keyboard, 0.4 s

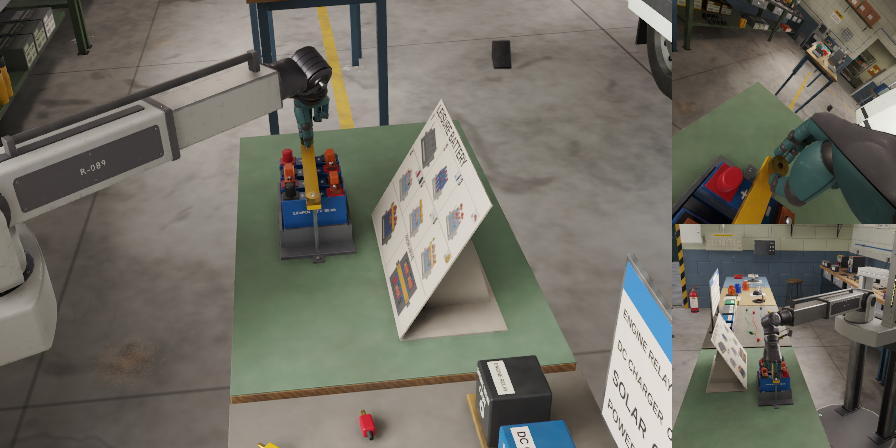R -107 801 1625, 0 100 0, -9 0 100, 21, tips 14 28 122, 24 64 123, 6 64 122, -8 28 64, -17 30 57. Base. Camera 949, -3 54 84, 100 5 0

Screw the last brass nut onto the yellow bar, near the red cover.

> a1 f5 x15
